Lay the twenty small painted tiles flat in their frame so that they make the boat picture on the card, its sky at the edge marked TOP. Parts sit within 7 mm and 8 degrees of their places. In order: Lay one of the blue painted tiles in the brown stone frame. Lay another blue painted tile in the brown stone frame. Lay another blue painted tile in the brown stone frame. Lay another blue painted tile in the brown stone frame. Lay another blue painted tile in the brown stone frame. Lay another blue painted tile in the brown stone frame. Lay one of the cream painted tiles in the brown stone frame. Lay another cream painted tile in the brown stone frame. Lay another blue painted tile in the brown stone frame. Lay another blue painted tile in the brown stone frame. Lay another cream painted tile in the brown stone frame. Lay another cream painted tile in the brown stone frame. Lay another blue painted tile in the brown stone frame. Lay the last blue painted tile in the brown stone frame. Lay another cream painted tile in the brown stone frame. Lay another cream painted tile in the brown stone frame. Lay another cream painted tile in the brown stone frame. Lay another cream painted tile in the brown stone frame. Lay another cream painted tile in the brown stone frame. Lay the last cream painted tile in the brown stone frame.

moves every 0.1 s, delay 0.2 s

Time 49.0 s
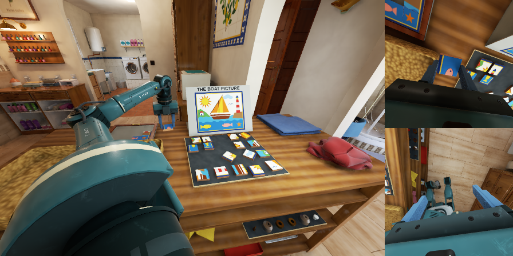C530 R596513227500600499554499416110e576483159 L461581394500600500593500537049e417544334 E557530

L445502507500464500500
L446504507500465500500
L446508506500465500500
L446512506500465501500
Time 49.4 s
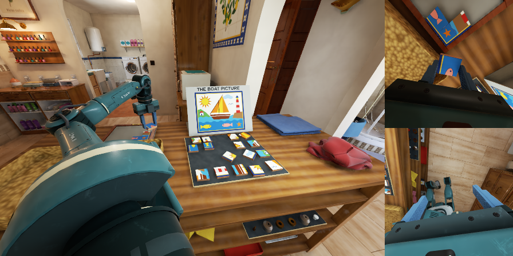C530 R596513227500600499554499416110e576483159 L438581397500600500562500579049e412544328 E557530

L447519507500466501500
L449525506500467500500
L458530505501473500500
L471531503501481501500e500508499
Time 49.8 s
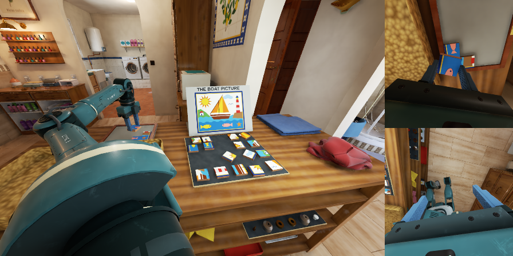C530 R596513227500600499554499416110e576483159 L415588400500600500515500599049e410543326 E557530

L486525502500490501500
L495517502
L500508501
hold
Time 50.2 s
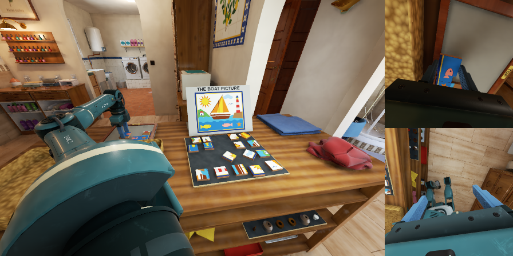C530 R596513227500600499554499416110e576483159 L404599401500600500491500600049e410546326 E557530

hold
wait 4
L500501500
L500503500
L501505501500500499500
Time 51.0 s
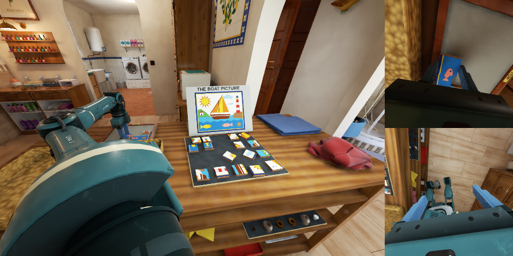C530 R596513227500600499554499416110e576483159 L404601401500600500491500600049e410546326 E557530

L501506501
L500507501
L500507500
L500505500
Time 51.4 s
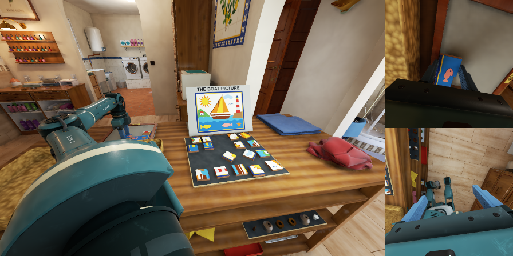C530 R596513227500600499554499416110e576483159 L404603401500600500491500600049e410546326 E557530

L500504500
L500502499
L502500499
hold
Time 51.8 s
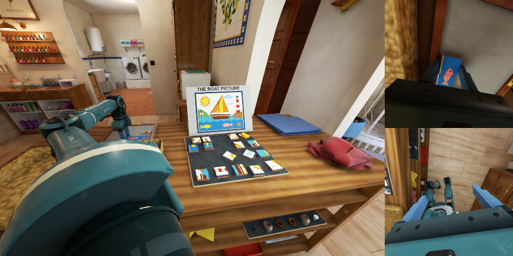C530 R596513227500600499554499416110e576483159 L404605401500600500491500600049e410547326 E557530

L501500499
L501500499
hold
hold
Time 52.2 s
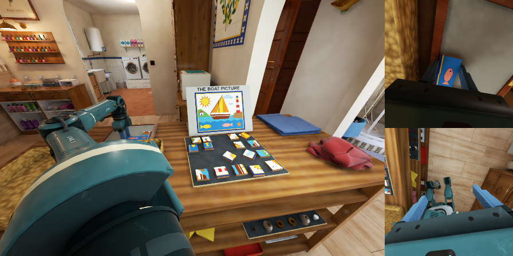C530 R596513227500600499554499416110e576483159 L405605401500600500491500600049e410547326 E557530

hold
hold
L501500500500500500510
L501500500500500500509
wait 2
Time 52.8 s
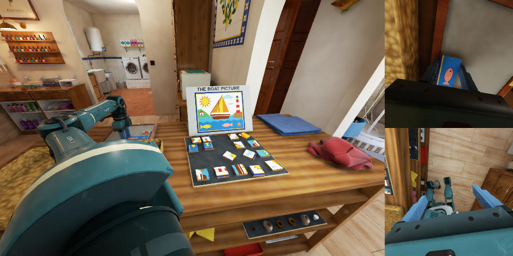C530 R596513227500600499554499416110e576483159 L405605401500600500491500600058e410547326 E557530

L499497500
L499492500
L503484498501501500500
L508474495501503500500
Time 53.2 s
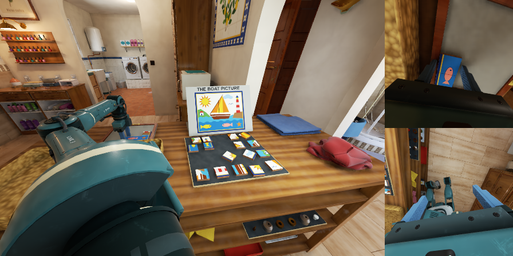C530 R596513227500600499554499416110e576483159 L405604401501600500491500600058e410546326 E557530

L517468488500507500500e492496489
L529466481500513501500e491499488
L540468476500518501500
Re500500499 L546474472500520500500e491490485
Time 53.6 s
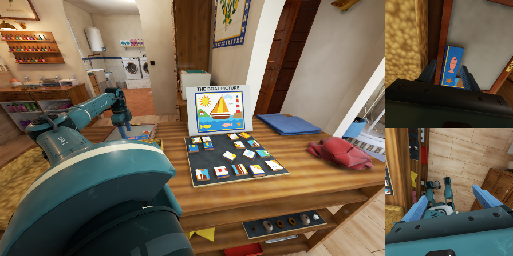C530 R596513227500600499554499416110e576483159 L412591396500600501502499600058e407545321 E557530

Re500502500 L550481469499522500500e492482486
L552486469499523500500e495483490
L554491468499524500500e497491494
L553496468499523500500
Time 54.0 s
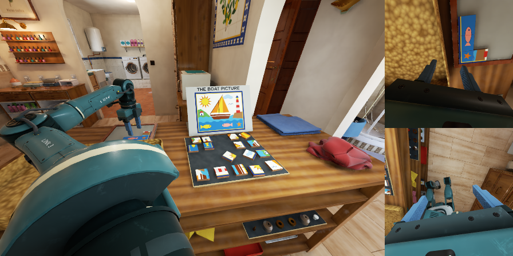C530 R596513227500600499554499416110e576483159 L433582384500600501532499595058e403539316 E557530

L554499468499523500500e502493503
L555500468499524499500e505493508
L556501468499524499500
L555501468499524500500
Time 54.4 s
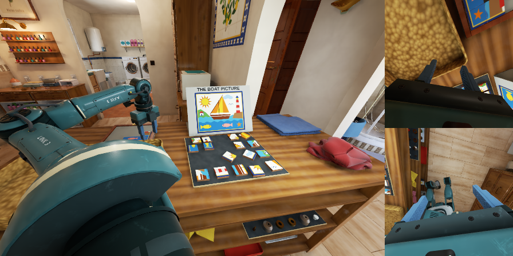C530 R596513227500600499554499416110e576483159 L455581370499600501562500579058e404537317 E557530

L555502468499524500500
L554503468499523499500e520506528
L553507468499523499500
L553511469500523500500
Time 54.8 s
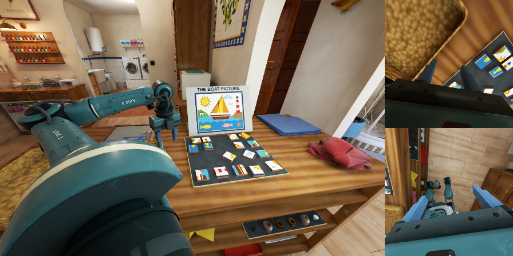C530 R596513227500600499554499416110e576483159 L478581357499600501585500553058e411537327 E557530

L552517470500522500500
L548524472499520499500
L539528477499517499500
L528531483500512500500
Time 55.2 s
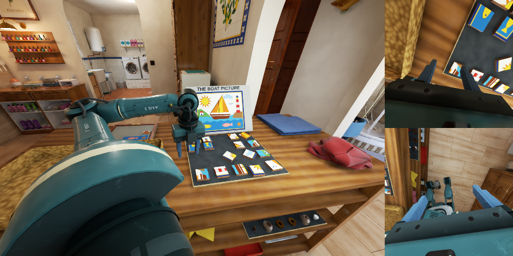C530 R596513227500600499554499416110e576483159 L499588344499600501597500524058e425540341 E557530

L517527490500507500500
L508520496
L502511499500501499500
L500505500
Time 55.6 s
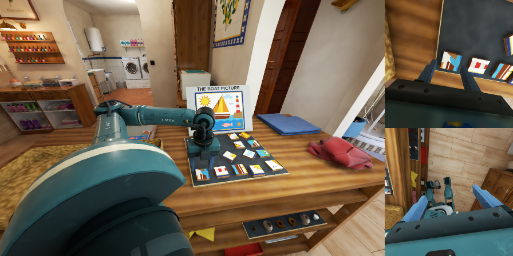C530 R596513227500600499554499416110e576483159 L507599339499600501599501511058e434543346 E557530

hold
hold
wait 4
L500502500
L501504500
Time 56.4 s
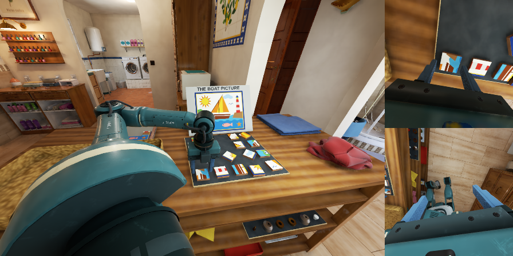C530 R596513227500600499554499416110e576483159 L508600339500600501599500511058e433543346 E557530

L502508500499500499500
L503511500499501499500
L501510500
L501506499
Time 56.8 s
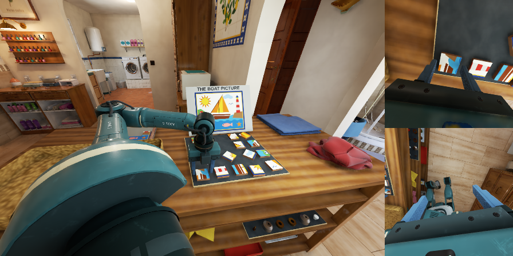C530 R596513227500600499554499416110e576483159 L508603339501600500599499511058e434543346 E557530

L500503499
L500501500
hold
L500500500500500500487
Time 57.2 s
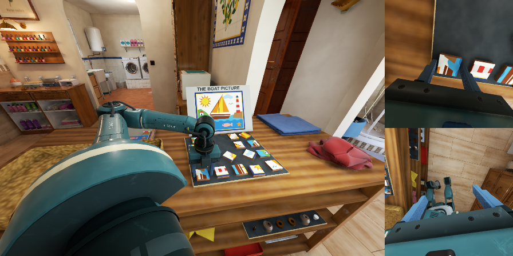C530 R596513227500600499554499416110e576483159 L508605339501600500599499510058e434544346 E557530

L500500500
hold
hold
hold
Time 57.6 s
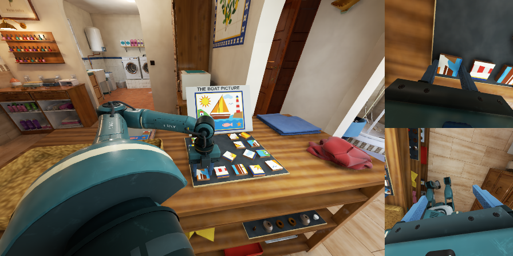C530 R596513227500600499554499416110e576483159 L508605339501600500599499510049e434544346 E557530

L500500500500500500494
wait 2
L500495500
L499488500
L495478503500502501500
L489469508500505501500
L478465518499510500500
L468466526500516500500
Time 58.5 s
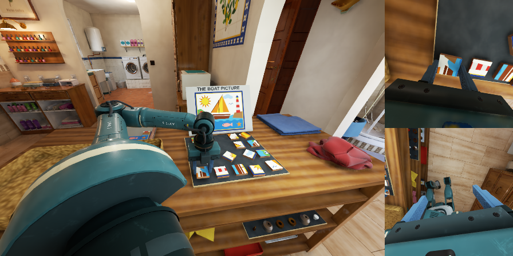C530 R596513227500600499554499416110e576483159 L507598340500600500600500508049e432542345 E557530

L460471532500520500500e468493476
L455477535500522501500
L453484537500523501500
L452489539500523501500
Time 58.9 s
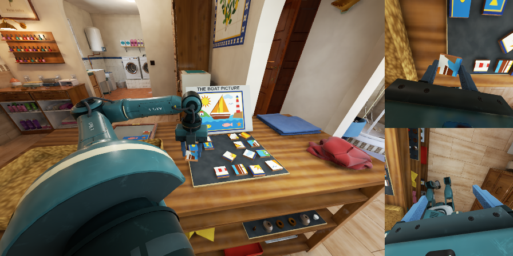C530 R596513227500600499554499416110e576483159 L493585351501600499599499484049e419539335 E557530

L452493540500524500500
L452496539500524500500e487499484
L451498539501524501500e491503489
L452499539501524501500
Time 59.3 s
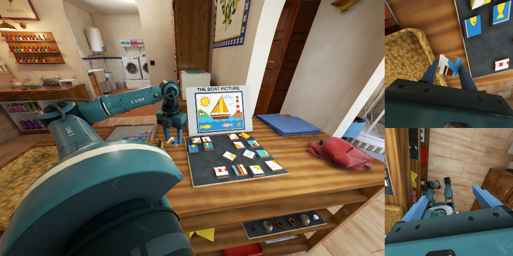C530 R596513227500600499554499416110e576483159 L473581368501600499588499452049e411538327 E557530

L452500540501525500500
L452501540500525500500
L453503540500524500500
L454505540501524500500e508503511
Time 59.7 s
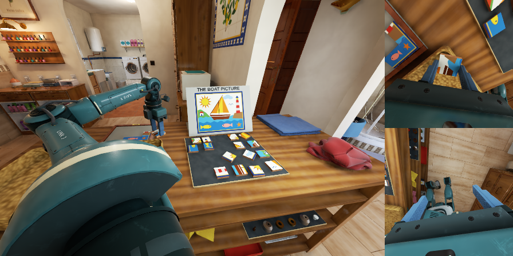C530 R596513227500600499554499416110e576483159 L452581384501600499566499425049e409538325 E557530

L454510540501524500500
L455515539501523500500
L457523537501522501500
L461528534501520501500
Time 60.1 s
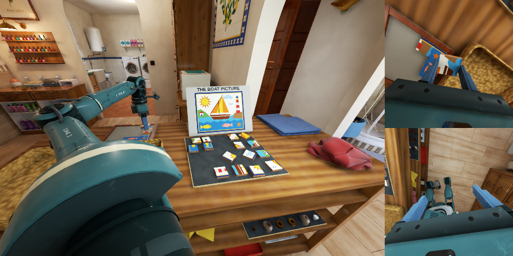C530 R596513227500600499554499416110e576483159 L432584401501600499537499407049e414539330 E557530

L471531526501516501500
L482532518501511501500
L492525509
L498516504501502500500
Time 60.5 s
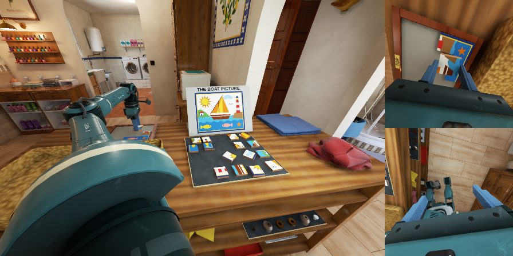C530 R596513227500600499554499416110e576483159 L417595413501600500512499401049e423541339 E557530

L500507501
hold
hold
hold
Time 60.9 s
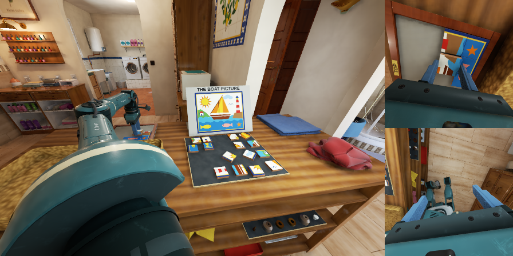C530 R596513227500600499554499416110e576483159 L416601414500600501509501400049e423541340 E557530

L500500500
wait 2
L500501501
L499503501
L498505501
L497506501
L498506501
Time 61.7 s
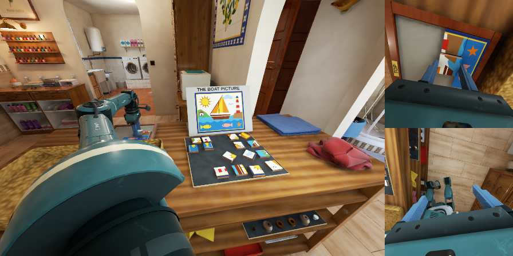C530 R596513227500600499554499416110e576483159 L415602415500600500509500400049e424542340 E557530

L500504500
L501502500
L501500499
L501500499
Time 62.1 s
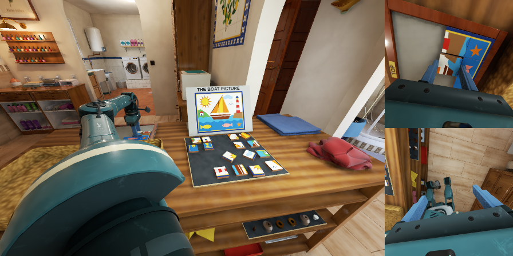C530 R596513227500600499554499416110e576483159 L415604415500600500509500400049e425542341 E557530

L501500499
hold
L501499499499500500500
hold
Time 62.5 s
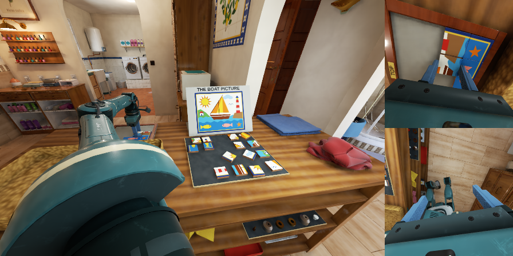C530 R596513227500600499554499416110e576483159 L415604414500600500509500400049e424542340 E557530

L500500500
hold
hold
hold
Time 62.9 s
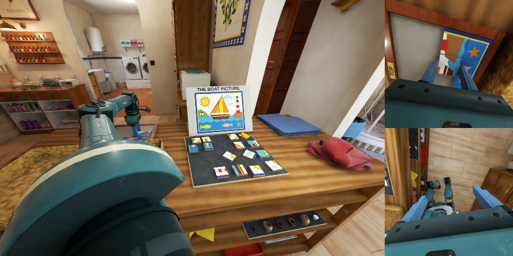C530 R596513227500600499554499416110e576483159 L415604414500600500509500400049e425542341 E557530

L501500500500500500510
L501500500500500500509
L500500500
hold
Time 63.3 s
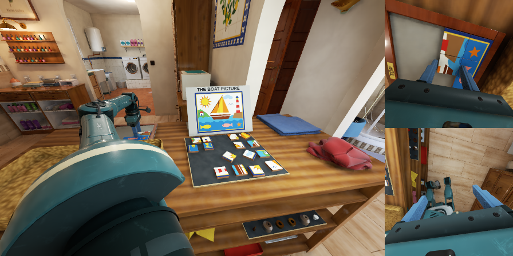C530 R596513227500600499554499416110e576483159 L416604414500600500509500400058e425542341 E557530

L500497500
L500491500
L504483498500503500500
L512475495501507500500e488499491
L525471490501514500500
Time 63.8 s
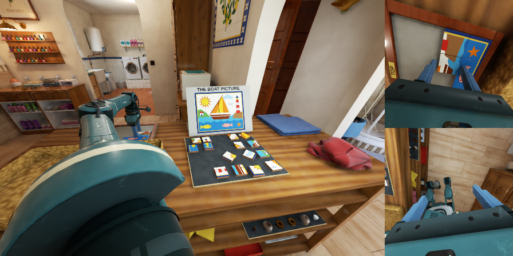C530 R596513227500600499554499416110e576483159 L416602414500600500509500400058e424541340 E557530

L540472484500521500500
L551478479500527500500
L556485477500530500500
L559492476500532500500
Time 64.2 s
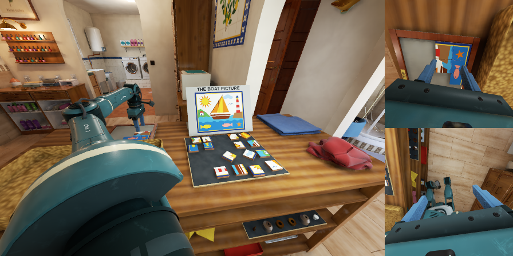C530 R596513227500600499554499416110e576483159 L429590409500600500485500401058e418539334 E557530

L560497476499532500500
L560500476499532500500
L561501476499532500500
L560501476499532500500
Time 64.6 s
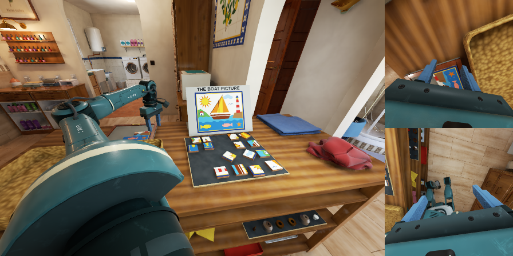C530 R596513227500600499554499416110e576483159 L453587399500600501443500418058e418539334 E557530

L561502476499532499500
L559507477499531499500
L558513477500530500500
L550519480500526500500
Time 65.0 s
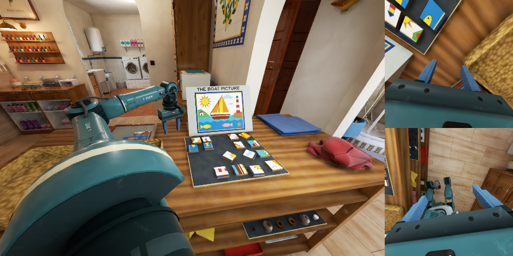C530 R596513227500600499554499416110e576483159 L479587389500600500412500453058e425540340 E557530

L538524485500520499500
L523524491500513499500
L511519496
L503512499
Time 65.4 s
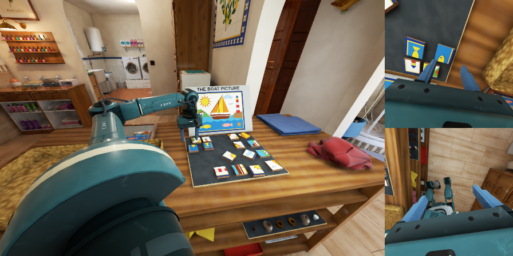C530 R596513227500600499554499416110e576483159 L498596381500600500401500486058e432543346 E557530

L500505500500500500500
hold
hold
hold
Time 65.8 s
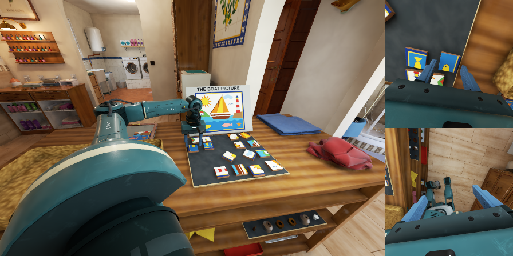C530 R596513227500600499554499416110e576483159 L499600381500600500401500489058e433543346 E557530

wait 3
L500502500
L500505501
L500509501
L500511501
L500509501
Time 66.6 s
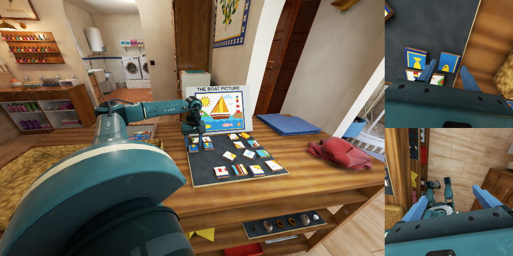C530 R596513227500600499554499416110e576483159 L499601381500600500401500489058e433543346 E557530

L500506501
hold
hold
L500500500500500500487
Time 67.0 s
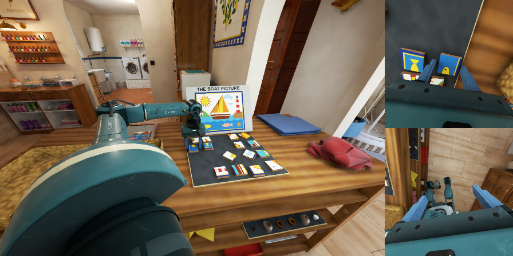C530 R596513227500600499554499416110e576483159 L499605381500600500401500489058e433543346 E557530

hold
hold
hold
hold
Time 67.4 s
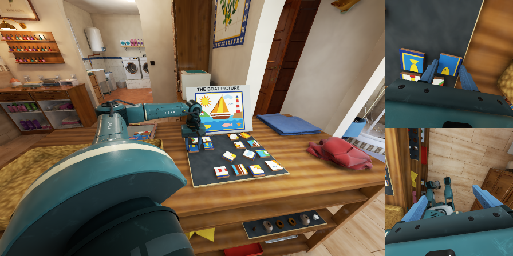C530 R596513227500600499554499416110e576483159 L499605381500600500401500489049e433543346 E557530

L500500500500500500494
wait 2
L500495500
L499488500
L494477501500497500500
L485468502500494500500
L470464505500488500500
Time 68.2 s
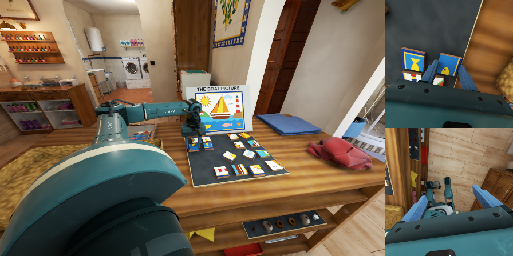C530 R596513227500600499554499416110e576483159 L499602381500600500401500488049e432543346 E557530

L457465507500483500500e475495484
L447471509500478500500e471497479
L442478510499476500500e472497477
L439485510499475500500e474495476
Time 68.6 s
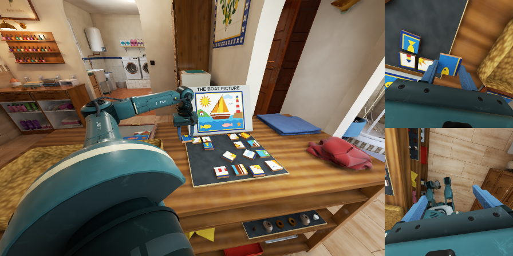C530 R596513227500600499554499416110e576483159 L485587384500600501405500469049e423540339 E557530

L438489510500475501500e477497477
L438493510500475501500
L437497511500474500500
L437499511500474500500
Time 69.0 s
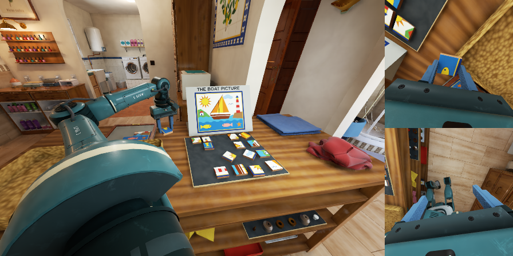C530 R596513227500600499554499416110e576483159 L459581388500600500422500437049e413539329 E557530

L437500510500474501500
L437501511500474501500e492501488
L438504511501475501500
L439509510500475500500
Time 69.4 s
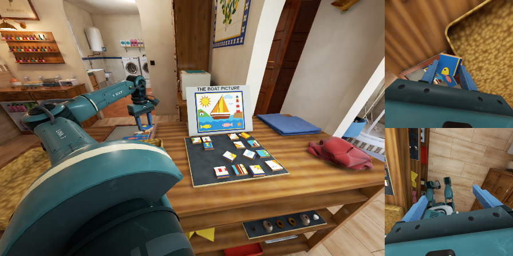C530 R596513227500600499554499416110e576483159 L432581392500600499452499412049e408538323 E557530

L440514510500475500500
L443520510500476500500
L448526510501479501500
L460531508501484501500
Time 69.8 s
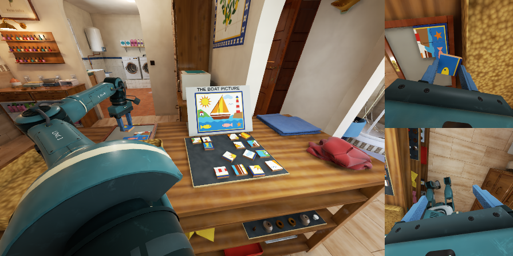C530 R596513227500600499554499416110e576483159 L407586397501600499487500401049e408538323 E557530

L474531506500489501500e508513511
L488524504500494501500
L496516502
L499508500
